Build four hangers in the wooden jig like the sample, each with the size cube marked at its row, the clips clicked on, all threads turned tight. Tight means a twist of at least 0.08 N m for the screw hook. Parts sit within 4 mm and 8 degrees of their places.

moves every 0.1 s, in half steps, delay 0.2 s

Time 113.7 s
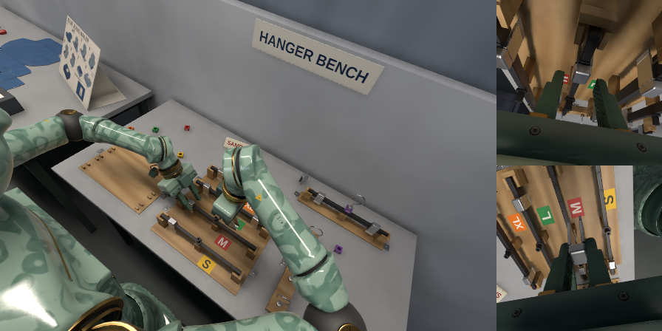C550 R506633312488599507445500416017e547602245 L477661343548583470554500584036e382620382

R497582454515498525500 L455434579514500523500
R499570473510500516500 L446444590515500526500
R499556485504500507500 L445454597517500530500
R501534496 L442460602519500531500
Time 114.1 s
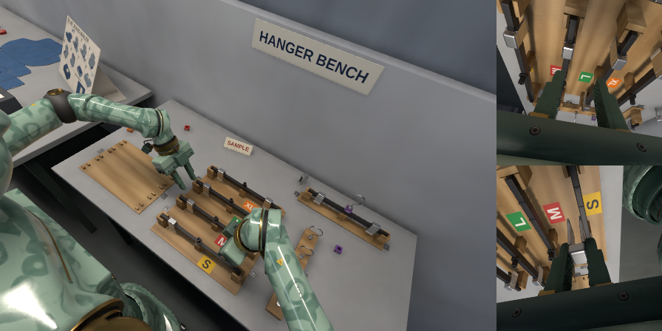C550 R505651301468593519446499416017e544607221 L470647357536590477554500584036e379604385

R500514500 L442462602519500531500
R500502500500502500500 L443466598519500530500
L446472590518500528500
L456478574514500523500
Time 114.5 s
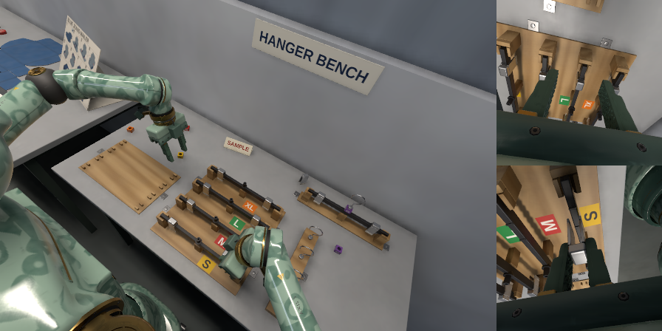C550 R505657300466592520446499416017e543608219 L458638378515598490554500584050e377591385

L468484555510500518500
L481492530
L493498511
hold
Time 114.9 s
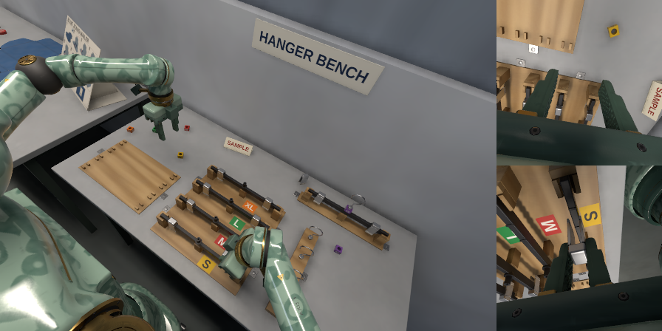C550 R505657300466592521446499416017e543608219 L449634393501600498554501584050e377587385

hold
hold
hold
R501498497503498503500
R502500495506498506500
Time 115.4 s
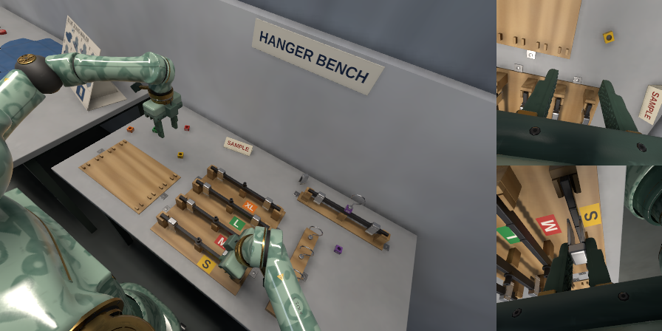C550 R505657300466592521446499416017e543608219 L449634393500600499554501584050e377587385

R503510497
R501520497
R500526500501500502500
R499528498
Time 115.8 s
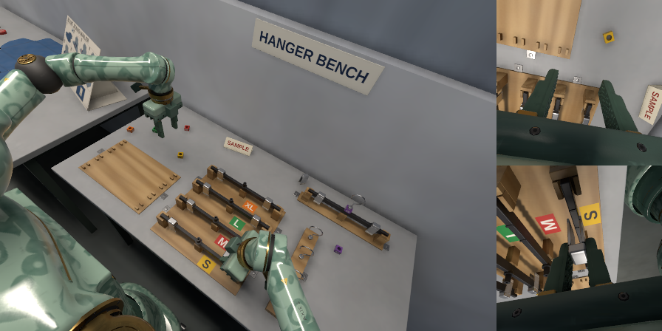C550 R506658299463590523446500416017e542607217 L449634393500600499554501584050e377587385

R500528500
R500526500
R500524500
R500524500
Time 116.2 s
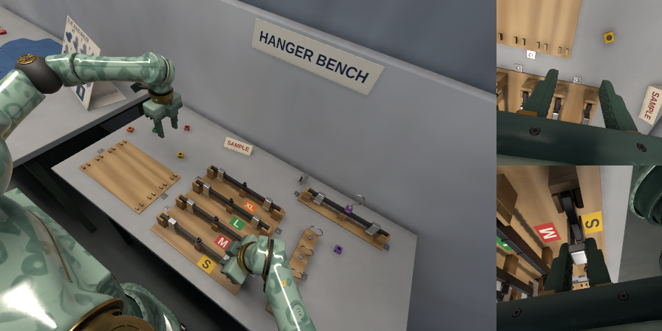C550 R506664299462590523446499416017e542609217 L449634393500600499554501584050e377587385

R500524500
R500520500
R500516500
R500520500 L500500500
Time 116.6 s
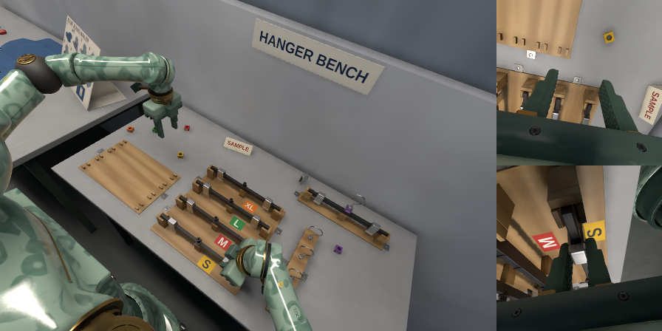C550 R506669299463590523446499416017e542610217 L449634393500600499554501584050e377587385

R500520500500500500500
hold
hold
R500508500
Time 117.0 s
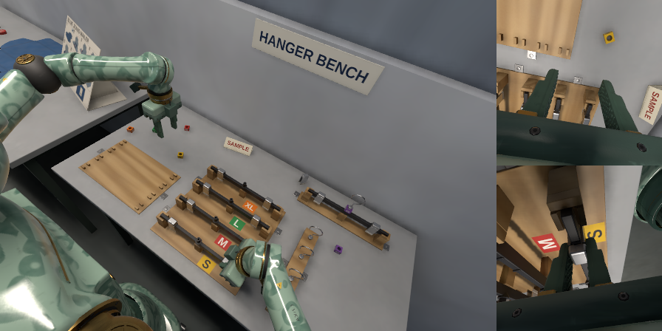C550 R506669299463590523446500416017e542610217 L449634393501600499554501584050e377587385

R500500500500500500519
R500498500
hold
R497496499
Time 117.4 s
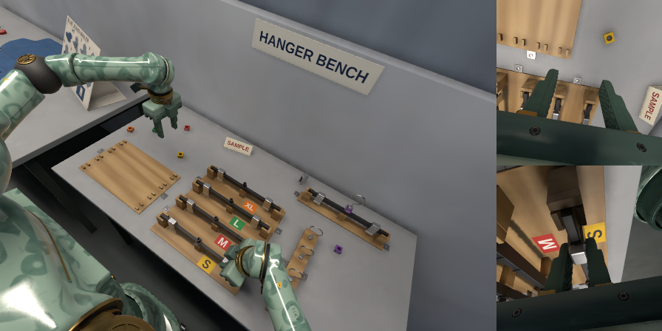C550 R506669299463590523446500416034e542610217 L449634393500600499554501584050e377587385

R497492499 L499502503500496500500
R500470500 L503524520501480502500
R502444499 L507548540501462502500
R511428494495504498500 L509574556500446500500
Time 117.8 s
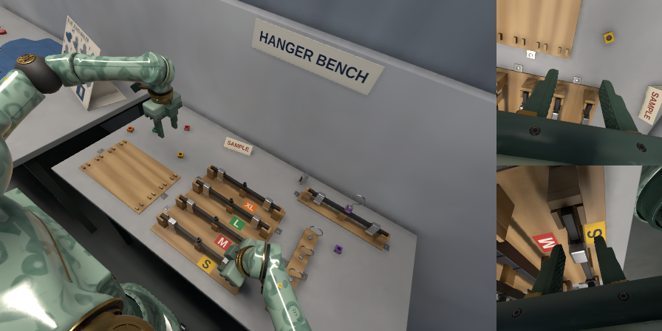C550 R506668299463590523446500416036e542609217 L449635394500600499551501586050e378587385

R523424488490510495500 L509590563502440499500
R547424476484518491500 L506600555502448499500
R569428466478526484500 L506598542502460499500
R583436459474534479500 L505582526502474499500
